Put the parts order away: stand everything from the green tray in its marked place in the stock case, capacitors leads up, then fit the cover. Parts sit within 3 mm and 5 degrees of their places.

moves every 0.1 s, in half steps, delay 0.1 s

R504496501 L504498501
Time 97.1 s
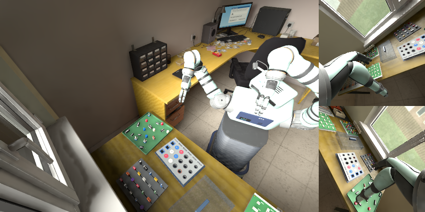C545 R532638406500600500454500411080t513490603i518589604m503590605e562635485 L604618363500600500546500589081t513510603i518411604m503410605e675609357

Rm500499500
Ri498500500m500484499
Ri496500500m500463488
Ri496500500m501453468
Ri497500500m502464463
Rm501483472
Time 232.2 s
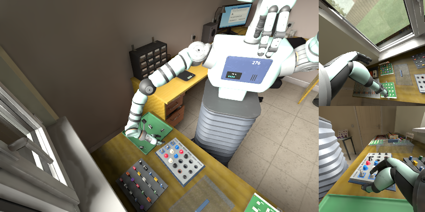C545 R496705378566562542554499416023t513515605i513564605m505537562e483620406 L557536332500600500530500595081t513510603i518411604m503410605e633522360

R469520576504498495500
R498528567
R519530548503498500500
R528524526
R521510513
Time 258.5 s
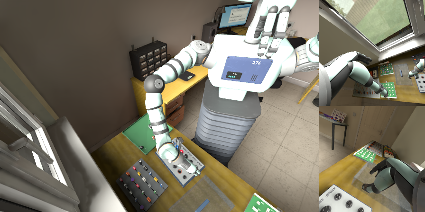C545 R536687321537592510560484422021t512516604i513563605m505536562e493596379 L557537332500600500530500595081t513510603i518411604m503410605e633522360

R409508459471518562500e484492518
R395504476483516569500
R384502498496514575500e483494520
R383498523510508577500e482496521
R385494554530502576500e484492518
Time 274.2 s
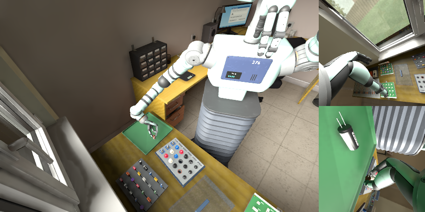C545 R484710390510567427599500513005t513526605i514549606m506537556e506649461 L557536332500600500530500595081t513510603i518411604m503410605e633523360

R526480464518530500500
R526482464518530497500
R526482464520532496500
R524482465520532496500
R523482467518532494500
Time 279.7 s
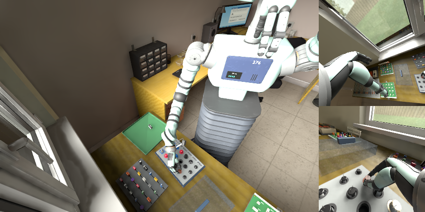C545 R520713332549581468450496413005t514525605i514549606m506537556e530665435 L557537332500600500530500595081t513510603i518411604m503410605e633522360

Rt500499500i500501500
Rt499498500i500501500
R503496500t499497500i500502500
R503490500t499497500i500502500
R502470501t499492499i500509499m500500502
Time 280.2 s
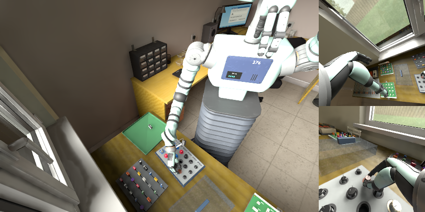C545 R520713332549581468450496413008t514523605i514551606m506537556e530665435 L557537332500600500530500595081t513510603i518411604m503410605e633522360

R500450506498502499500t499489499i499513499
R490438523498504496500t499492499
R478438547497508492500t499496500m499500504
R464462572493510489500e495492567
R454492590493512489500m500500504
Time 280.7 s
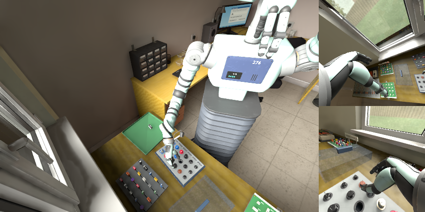C545 R516700339551578464446496416024t513513604i513564606m505537560e529664442 L557537332500600501530500595081t513510603i518411604m503410605e633522360

R448504598493512489500t500501500m500500502
R447506599493512486500
R450506599493514486500
R450506599492514488500e504472569
R450508599491514489500e510476559
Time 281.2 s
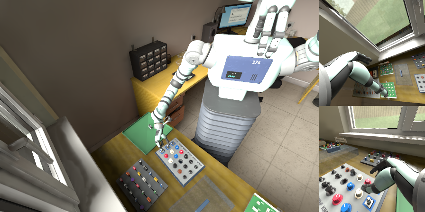C545 R501701366554570453436498423024t513514604i513565606m505536562e527658465 L557537332500600500530500595081t513510603i518411604m503410605e633522360

R451510597491514489500e514480549
R452512596491514489500e518486534
R452516596491512489500e517490523
R449518596491512489500e512494513
R449518596491514489500
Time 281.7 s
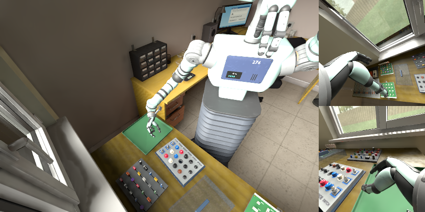C545 R488705390554560442427499431024t513514604i513565606m505537562e531653477 L557536332500600500530500595081t513510603i518411604m503410605e633522360

R451518595492514491500
R452518593491512492500
R454518590492510493500
R461516580494510495500
R474518552495508496500
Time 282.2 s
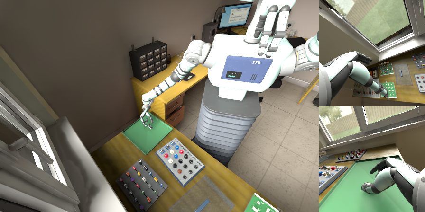C545 R473711418551549429419500441024t513514604i513565606m505537562e529652478 L557536332500600500530500595081t513510603i518411604m503410605e633522360

R491520526497504497500
R498512509
hold
R501498498
hold
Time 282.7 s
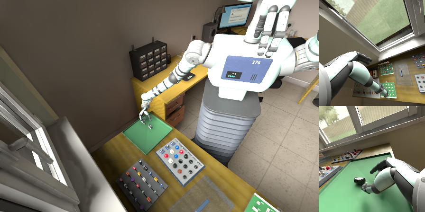C545 R470714424549547427417499444024t513514604i513565606m505537562e525652475 L557536332500600500530500595081t513510603i518411604m503410605e633522360

R504498498t500503500i500497500
R507502492t500505500i500495500
R509506484500502500500i500495500
R513508479t500504500i500494500
R514510480t500504500i500494500
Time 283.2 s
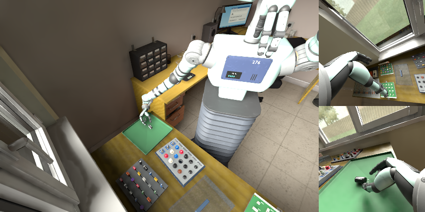C545 R471716422549547426417500444018t513518604i513560606m505536562e525653474 L557536332500600500530500595081t513510603i518411604m503410605e633522360

R511508484t500504500i500494500
R508504488t500504500i500494500
R505500494t500504500i500494500
Rt500504500i500494500
Rt500504500i501494500
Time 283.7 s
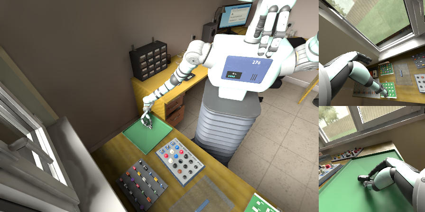C545 R473718418549547427417500444009t513523605i513552606m505537562e527655472 L557536332500600500530500595081t513510603i518411604m503410605e633522360

Rt500502500i501496499
Rt500505498i501494497m500500498
Rm500500497
Rt501509498i501492498
Ri501493499m500500497
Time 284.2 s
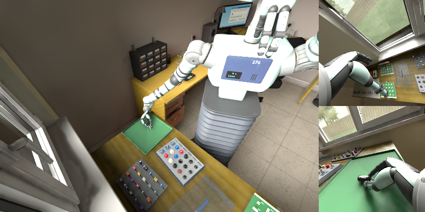C545 R473718418549547427417500444007t513523604i513549605m505537560e527655472 L557536332500600500530500595081t513510603i518411604m503410605e633522360

Rt501508499
hold
R503494500i501492497m500500498
R504474495503498503500
R509456487509494505500
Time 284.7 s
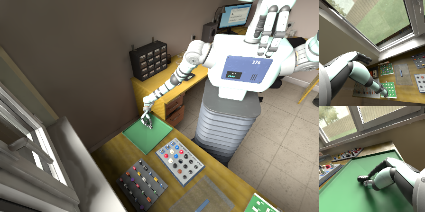C545 R473717418549547427417500444006t513524605i513549606m505537557e527655472 L557536332500600500530500595081t513510603i518411604m503410605e633522360

R526454467516488511500
R540460444523484517500
R545466436524482521500
R543472437523482522500
R542476439523482522500
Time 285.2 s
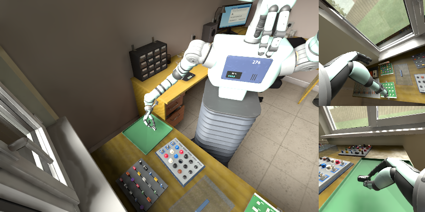C545 R481708406549567444425500434006t513524605i513549606m505537557e532650482 L557536332500600500530500595081t513510603i518411604m503410605e633522360

R541476440523482522500
R541476443520482523500
R541478446519482524500
R541478446520480525500
R540478444520480525500
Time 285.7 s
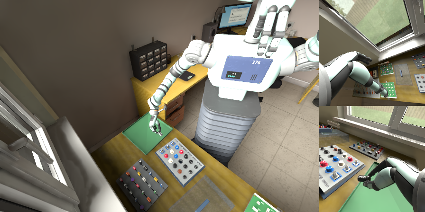C545 R492703391539586468438499422006t513524605i513549606m505537557e526646484 L557536332500600500530500595081t513510603i518411604m503410605e633522360

R538482446519482527500e505532460
R539484449518482528500e512536455
R540484447516482527500
R540486447515482529500
R541488446515482529500
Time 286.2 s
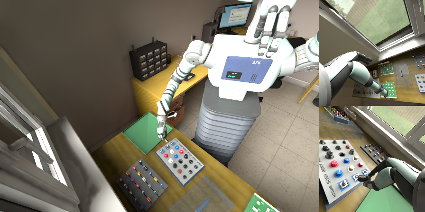C545 R502699377519598489453499412006t513524605i513549606m505537557e527654473 L557537332500600500530500595081t513510603i518411604m503410605e633523360

R543490447513482527500
R544490446511482530500
R544488446511482530500
R545488444511482530500
R547490445510482532500
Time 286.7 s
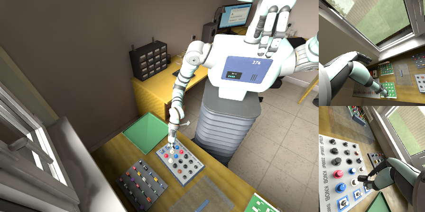C545 R512697362490600502469499405006t513524605i513549606m505537557e531662457 L557537332500600500530500595081t513510603i518411604m503410605e633523360

R548490444507482532500
R548496444505482531500
R540518453505482531500
R530542468505482528500
R517548486503488518500
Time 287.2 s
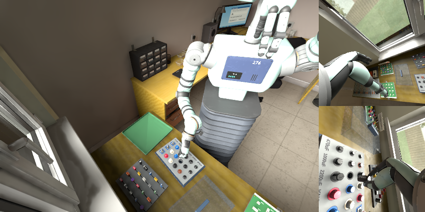C545 R523699347460592505486499401006t513524605i513549606m505537557e534666442 L557537332500600500530500595081t513510603i518411604m503410605e632523360

R507540498501494508500
R503522503500498503500
hold
R502498501
hold
hold
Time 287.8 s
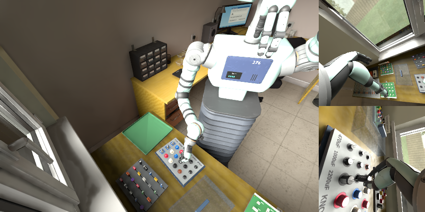C545 R524706346454589504490499401006t513524605i513549606m505537557e534666440 L557536332500600500530500595081t513510603i518411604m503410605e632523360

R502498501503500500500
R502500501506500500500
R503504500
R503506500
R502508501
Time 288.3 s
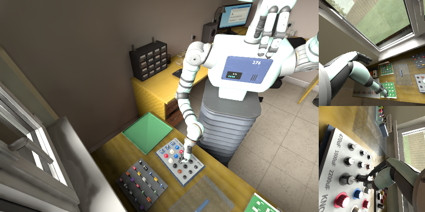C545 R524707346454589506490502401006t513524605i513549606m505537557e534666439 L557537332500600500530500595081t513510603i518411604m503410605e632523360

R503508503i501494499m500500499
R502508501
R502508501
R502504501
R502500501
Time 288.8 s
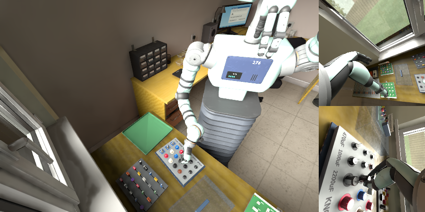C545 R524711346454589506490502401006t513524605i513550606m505537556e534666439 L557537332500600500530500595081t513510603i518411604m503410605e632523360

hold
hold
Rt501504499i501496499
Rt500501500i500499500
Rt500499500i500501500
Rt500498500i500502500
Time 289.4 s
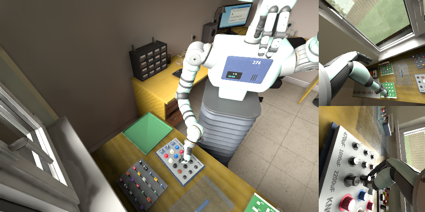C545 R524711346454589506490502401007t513524605i513550606m505537556e534666439 L557537332500600500530500595081t513510603i518411604m503410605e632523360

Rt500498500i500502500
R502492501t500497500i499503500
R502474501t500493499i499509499m500500502
R502454501t500489500i499513499m500499503e498498499
R502440501t500492500i500511499m500498503e501498498
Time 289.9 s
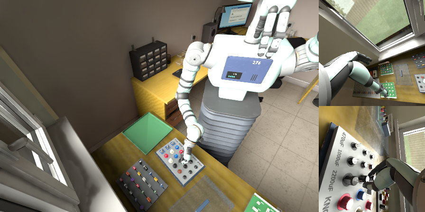C545 R524709346454589506490502401013t513520605i513554606m505537556e534666439 L557537332500600500530500595081t513510603i518411604m503410605e632523360

R502438501t500497500m500499503e507500495
R502460501t500501500i500502500m500501504
hold
hold
hold
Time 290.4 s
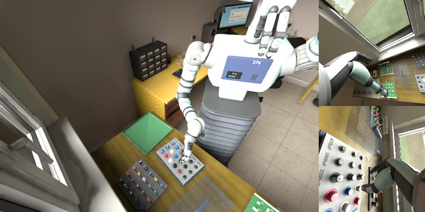C545 R524698346455589506490502401025t513513605i513565605m505536561e534666438 L557537332500600500530500595081t513510603i518411604m503410605e633522360

R504496501t500499500i500501500m500500501
Rt500494501i501507501m499501510
Rt500486501i503515501m499508527
Rt500480499i504518500m498533539
Rt500482497i503515498m499550532
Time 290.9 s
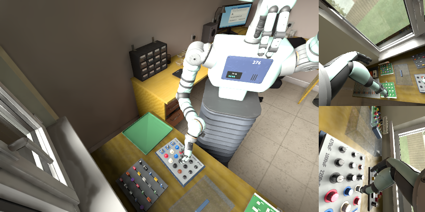C545 R524698346454589506490502401040t513505606i514576607m504539581e535666438 L557537332500600500530500595081t513510603i518411604m503410605e633522360

Ri503510498m499538517
Rm500523502
Rm500511499
hold
hold
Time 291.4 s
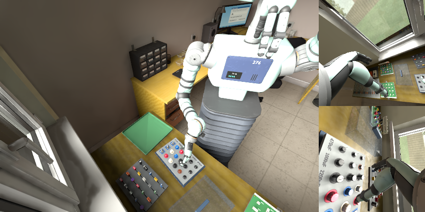C545 R524698346454589506490502401080t513490603i518588605m503587605e535666438 L557537332500600500530500595081t513510603i518411604m503410605e633522360

R507492482500494497500t500509502i500497501m500497500
R514486459499488492500t500514502i500492501m500490500
R519482440499480486500t500517501i500489500m500488500
R521480429499474483500t500512500m500488500
R520482428499474483500t500511500i500495498m500488500
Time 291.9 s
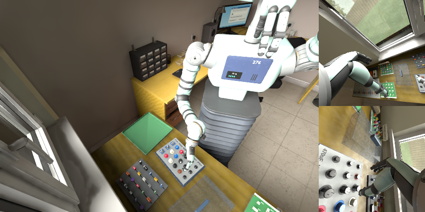C545 R527696335461592501502502400061t513504605i518577607m503579605e533665431 L557537332500600500530500595081t513510603i518411604m503410605e633522360

R520482430500472482500t500506500i500494499m500488500
R522482432501472480500t500505500i500490500m500495500
R519486432503472481500i500494500m500495500
R519492432503470481500i500495500
R520494430503472481500t500502500i500499500m500498500
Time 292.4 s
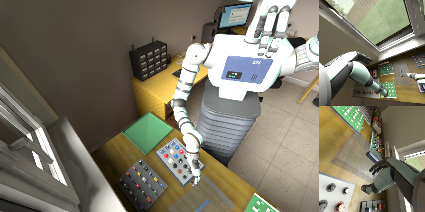C545 R532693317476597495525502403042t513513605i518568605m503568605e525660413 L557537332500600500530500595081t513510603i518411604m503410605e633522360

R520496428506472481500t500505500i500497500m500498500
R521498426507472482500t500501500i500499500m500499500
R521498426506474484500t500499500i500499500
R521500429506476487500
R518502442505482488500
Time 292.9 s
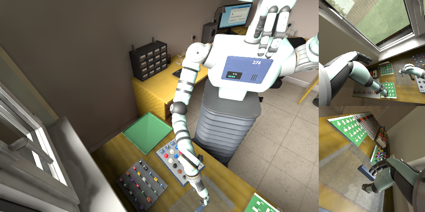C545 R539693295495600498552501415037t512515605i518565605m503565605e522647389 L557537332500600500530500595081t513510603i518411604m503410605e633522360

R514502459504488493500
R508500481
R504496498500498500500
R502496504
hold
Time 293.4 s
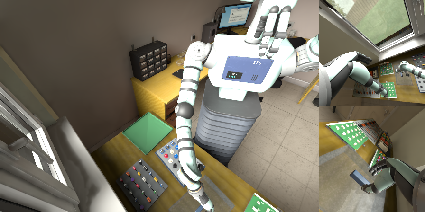C545 R541694287500600500559500419038t512514605i518565605m503565605e528636376 L557537332500600500530500595081t513510603i518411604m503410605e633522360

Rt500503500i500497500m500497500
R503508500t500505500i500495500m500495500
R506518500i500495500m500495500
R504522501t500505500i500495500m500495500
R504522501t500504500i500495500m500495500
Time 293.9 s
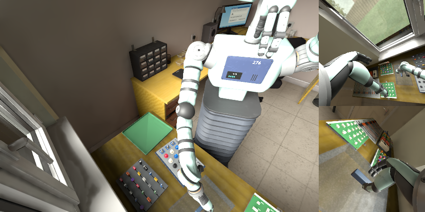C545 R541697287500600500559500419030t512517605i518561605m503560605e529635375 L557537332500600500530500595081t513510603i518411604m503410605e633522360

R503518503t500504500i500495500m500495500
R502512504t500505500i500495500m500495500
Rt500505500i500495500m500495500
Rt500505500i500495500m500495500
Rt500500499i500495500m500495500
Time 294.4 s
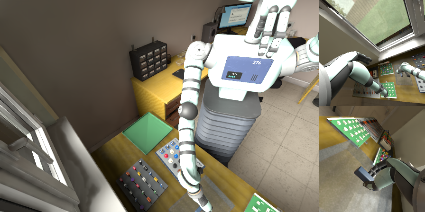C545 R542702287500600500559500419016t513523605i518553605m504552605e532633372 L557537332500600500530500595081t513510603i518411604m503410605e633522360

Rt500499500i500495500m500495500
Ri500494500m500499500
Rt500506499i500498499m500499499
Rt501513497i500496498m500498498
Rt502519494i499493496m500495497
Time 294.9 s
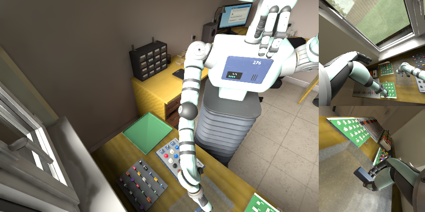C545 R542702287500600500559500419013t513523605i518548606m503549605e532633372 L557537332500600500530500595081t513510603i518411604m503410605e633522360

Rt502518494i499491496
Ri499490496m500494497
hold
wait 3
R502494504
hold
